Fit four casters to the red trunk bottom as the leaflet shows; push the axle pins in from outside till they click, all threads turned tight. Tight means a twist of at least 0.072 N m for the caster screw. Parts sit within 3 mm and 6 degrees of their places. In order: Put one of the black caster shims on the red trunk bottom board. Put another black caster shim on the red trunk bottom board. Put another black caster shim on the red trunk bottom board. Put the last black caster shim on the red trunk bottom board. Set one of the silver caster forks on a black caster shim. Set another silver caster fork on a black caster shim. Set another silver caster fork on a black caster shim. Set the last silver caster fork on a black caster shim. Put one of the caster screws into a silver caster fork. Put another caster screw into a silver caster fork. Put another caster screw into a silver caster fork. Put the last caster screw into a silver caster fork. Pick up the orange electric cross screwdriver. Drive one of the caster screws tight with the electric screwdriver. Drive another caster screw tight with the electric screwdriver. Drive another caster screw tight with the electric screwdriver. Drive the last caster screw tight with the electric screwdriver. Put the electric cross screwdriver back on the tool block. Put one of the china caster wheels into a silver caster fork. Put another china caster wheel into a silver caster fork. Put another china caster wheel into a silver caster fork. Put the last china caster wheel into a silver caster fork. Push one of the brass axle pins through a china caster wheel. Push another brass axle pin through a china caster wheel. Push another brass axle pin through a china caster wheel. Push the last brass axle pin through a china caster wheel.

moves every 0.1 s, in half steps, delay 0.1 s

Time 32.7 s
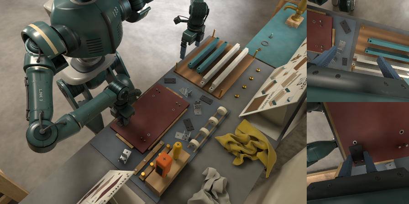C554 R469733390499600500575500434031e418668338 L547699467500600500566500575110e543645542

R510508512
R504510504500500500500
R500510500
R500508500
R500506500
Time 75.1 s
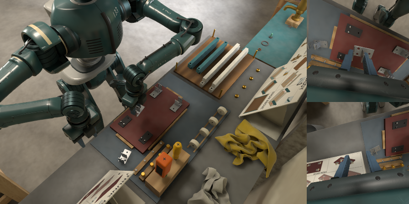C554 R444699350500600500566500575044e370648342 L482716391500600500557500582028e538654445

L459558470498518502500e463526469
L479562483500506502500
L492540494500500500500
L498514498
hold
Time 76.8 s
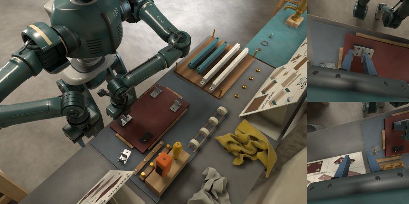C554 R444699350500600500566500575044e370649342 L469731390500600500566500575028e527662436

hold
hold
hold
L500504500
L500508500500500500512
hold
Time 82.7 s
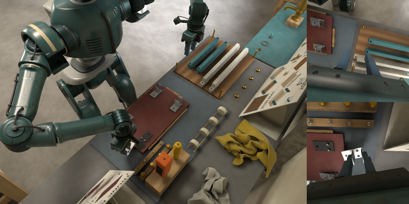C554 R476729357500600500453499412028e404660335 L547700466500600500566501575040e544648542

R551498584500534500500
R545506572502530500500
R526506543502518500500
R509502514
hold
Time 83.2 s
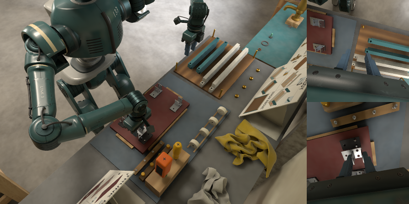C554 R486728374499600500434499425028e423663338 L547700467499600500566501575040e544648542

hold
R508502490498500498500
R519504483
R523504479
R523502481498500498500
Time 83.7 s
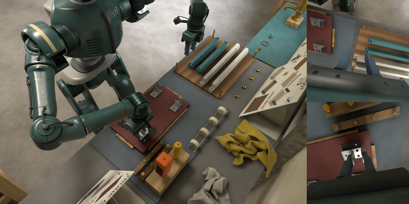C554 R489729371500600499434500425028e423663338 L547700466500600500566501575040e544648542

R514504489
R504508496
R498510500
R500508500
R500504500
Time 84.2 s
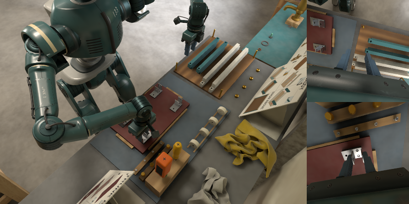C554 R491731369501600499434499425028e425664338 L547700466500600500566501575040e544648542

R500502500
hold
hold
R500504500e504494500
R500508500500500500512
R500506500
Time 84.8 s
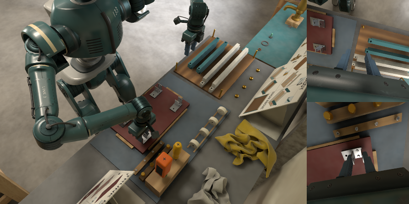C554 R491732369501600498434499425028e425664338 L547700466500600500566501575040e544648542

hold
hold
R500494500
R500470496
R498448492500496500500
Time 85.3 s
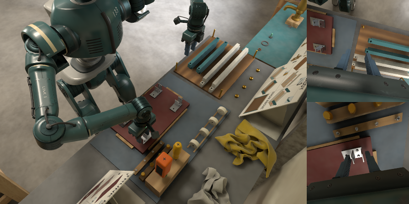C554 R491731369501600498434499425040e425664338 L547700466500600500566501575040e544648542

R497458482500474500500
R495480472500452502478
R493494466500440502500 L500500500
R493498464500434500500
R493500464500430500500
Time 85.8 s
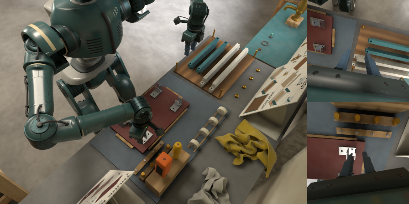C554 R490724363501600499466499406021e421659337 L547700466499600500566501575040e544648542

R491500464500430502500
R493500466500430502500
R493500466500430500500
R493500466500430500500
R493502466498430500500e490490498
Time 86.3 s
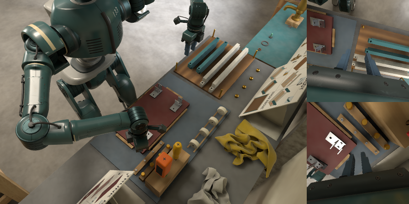C554 R488724353500600500531500405018e417658336 L547700467500600500566501575040e544648542

R493504464498430500500
R493506462500432502500
R492516460500434502500
R492528460500442500500
R491544462500464500500
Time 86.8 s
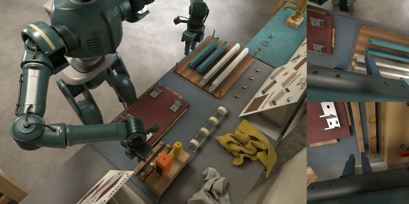C554 R486727342500600500582500443018e414657335 L547700467500600500566501575040e544648542

R493554466500484500500
R497538480
R498514494
hold
hold
